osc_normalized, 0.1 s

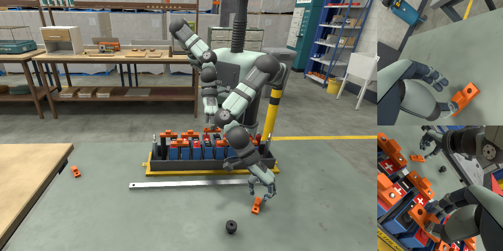R 430 145 164, 1 -1 -100, 71 71 0, 9, tips 13 27 104, 20 49 105, 6 48 105, -8 36 46. L 531 414 57, 1 0 -100, 25 -97 0, 28, tips 12 -19 105, 20 -59 106, 5 -60 105, -9 -33 56. Base. Camera 1062 576 572, -66 -58 -47, -67 74 2

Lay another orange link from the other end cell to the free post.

[-0.001, -0.005, 0.000, 0.000, 0.000, 0.000, 1.00, 0.000, 0.000, 0.000, 0.000, 0.000, 0.000, 0.000, 0.000, 0.000, 0.000, 0.000, 0.000, -0.002, -0.003, 0.002, 0.000, 0.000, 0.000, 0.31, 0.000, 0.000, 0.000, 0.000, 0.000, 0.000, 0.000, 0.000, 0.000, 0.000, 0.000, 0.000, 0.000, 0.000, 0.000]
